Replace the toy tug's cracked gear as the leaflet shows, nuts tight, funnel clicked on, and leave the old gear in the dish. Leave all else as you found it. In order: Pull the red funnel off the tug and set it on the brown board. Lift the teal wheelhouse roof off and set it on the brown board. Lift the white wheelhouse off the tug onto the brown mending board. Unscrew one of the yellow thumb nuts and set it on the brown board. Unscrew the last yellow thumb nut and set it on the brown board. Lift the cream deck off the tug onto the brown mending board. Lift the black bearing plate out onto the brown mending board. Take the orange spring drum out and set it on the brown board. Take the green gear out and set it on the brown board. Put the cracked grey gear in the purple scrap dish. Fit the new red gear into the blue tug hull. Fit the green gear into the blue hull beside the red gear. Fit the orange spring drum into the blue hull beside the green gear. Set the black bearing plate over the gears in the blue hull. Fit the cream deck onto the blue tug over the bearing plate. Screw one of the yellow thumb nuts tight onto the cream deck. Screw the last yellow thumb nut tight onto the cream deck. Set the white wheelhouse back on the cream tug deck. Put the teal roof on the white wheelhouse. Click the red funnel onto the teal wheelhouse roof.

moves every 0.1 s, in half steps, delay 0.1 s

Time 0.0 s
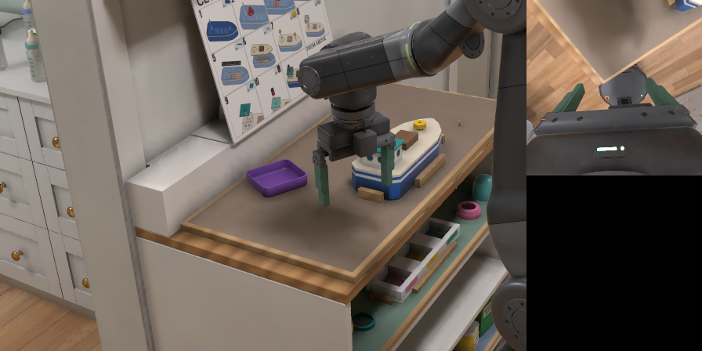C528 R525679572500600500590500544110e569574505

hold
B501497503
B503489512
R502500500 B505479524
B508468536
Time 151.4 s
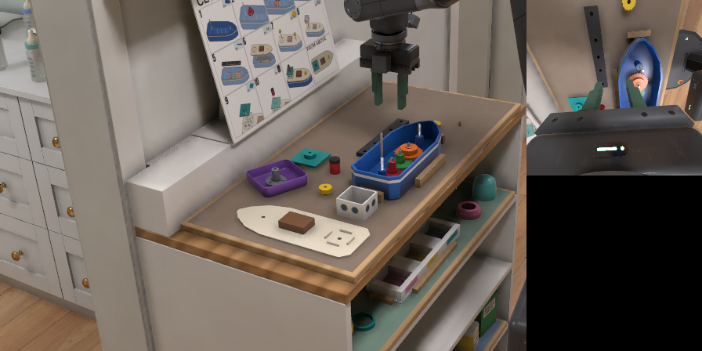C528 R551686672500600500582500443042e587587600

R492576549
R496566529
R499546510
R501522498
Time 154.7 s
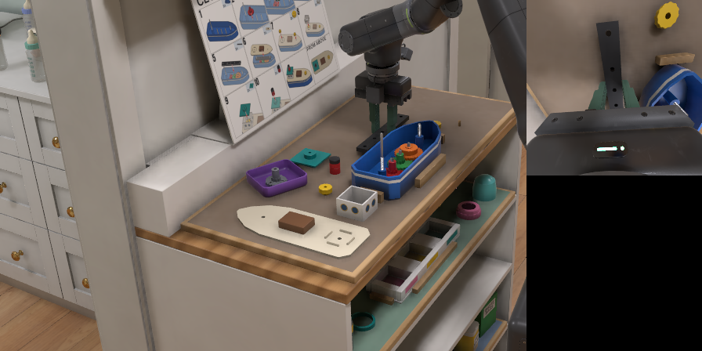C528 R550702681500600500581500442027e583594609

R504408461500498500500
R507414443
R510428424
R512442410
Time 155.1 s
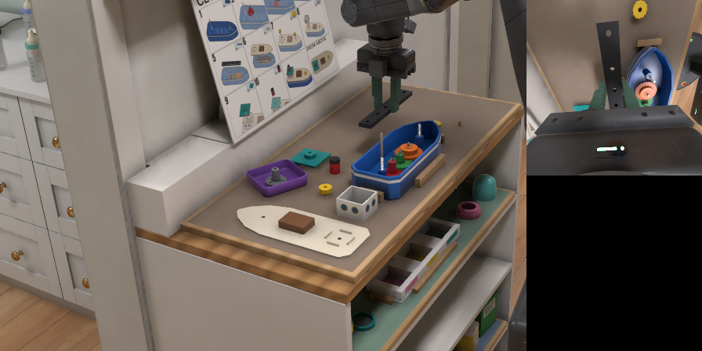C528 R551684670500600500582500443027e590585596

R512454403
R512462403
R511474414
R509484431
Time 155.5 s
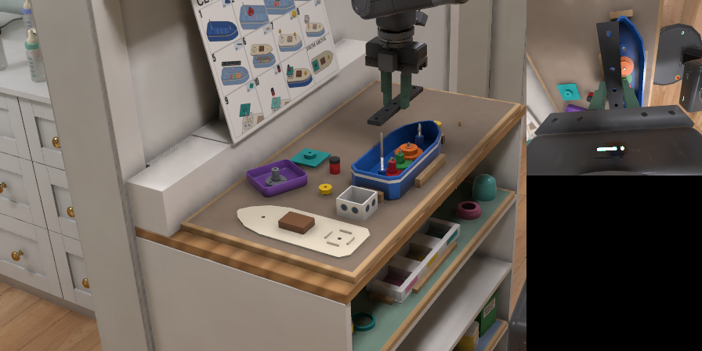C528 R554676650500600500582500443027e599578580

R505500460
R503510484
R501510496
hold
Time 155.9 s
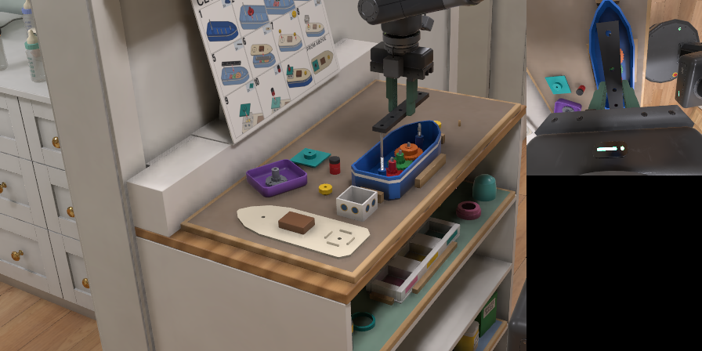C528 R554677645500600500582500443027e601577577

hold
hold
R498500499
R498504499
R500512500
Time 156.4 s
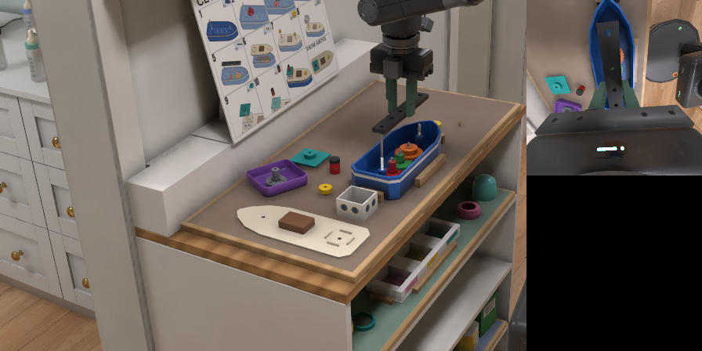C528 R554678645500600500582500443027e600577577

R501522498
R501538498
R501552498
R500544500
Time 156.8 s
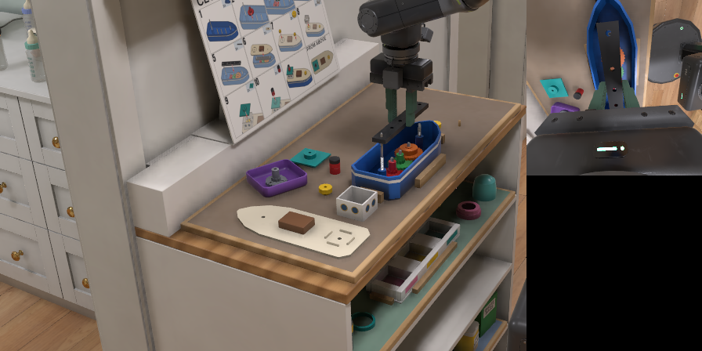C528 R554686645500600500582500443027e598578580

R501528498
R501512498
R501504498
hold
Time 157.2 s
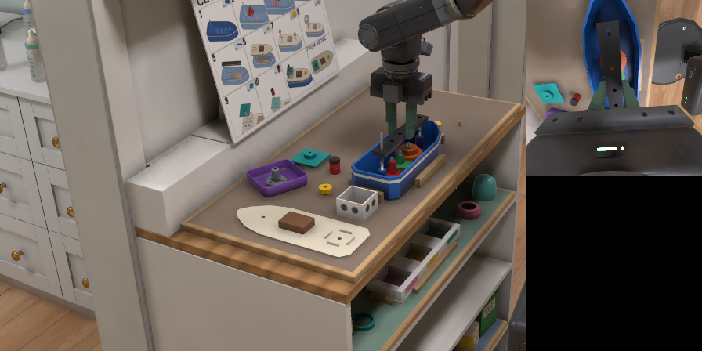C528 R554690645500600500582500443027e596579582

hold
R500500497
R501504496
R501508496
R501510498
R500508500
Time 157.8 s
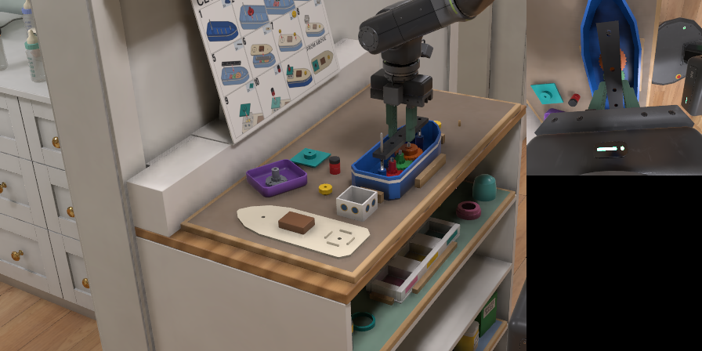C528 R554691645500600500582500443027e595579582

hold
hold
hold
R501504498
R501512498
